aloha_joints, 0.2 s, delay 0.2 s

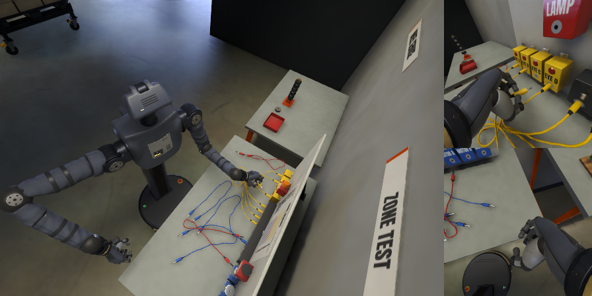R joints -2 106 -39 119 100 -21 49, 359 -376 138, -18 59 -79, 84 -32 -43, 13, tips 17 27 107, 17 67 107, 7 44 74, -10 40 66, -21 39 59. L joints 8 13 -2 103 -35 -82 92, 543 406 96, 47 15 -87, -6 -98 -21, 0, tips 18 -38 105, 18 -61 107, 6 -45 63, -10 -43 56, -22 -42 51. Torso joints 814. Base. Camera 711 -250 1311, -36 45 -82, 67 73 11
[0.138, 0.222, -0.033, 1.796, -0.610, -1.436, 1.614, 0.00, 0.018, -0.038, 0.105, 0.018, -0.061, 0.107, 0.006, -0.045, 0.063, -0.010, -0.043, 0.056, -0.022, -0.042, 0.051, -0.031, 1.857, -0.685, 2.079, 1.753, -0.361, 0.851, 0.14, 0.017, 0.027, 0.107, 0.017, 0.067, 0.107, 0.007, 0.044, 0.074, -0.010, 0.040, 0.066, -0.021, 0.039, 0.059, 0.814, 0.000, 0.000, 0.000]

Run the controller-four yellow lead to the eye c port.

[0.257, 0.234, -0.054, 1.468, -0.748, -1.464, 1.902, 0.00, 0.019, -0.046, 0.101, 0.019, -0.053, 0.103, 0.006, -0.045, 0.063, -0.010, -0.044, 0.055, -0.021, -0.041, 0.051, -0.030, 1.858, -0.685, 2.079, 1.755, -0.361, 0.849, 0.14, 0.017, 0.027, 0.107, 0.017, 0.067, 0.108, 0.007, 0.044, 0.074, -0.010, 0.040, 0.066, -0.021, 0.039, 0.059, 0.814, 0.000, 0.000, 0.000]
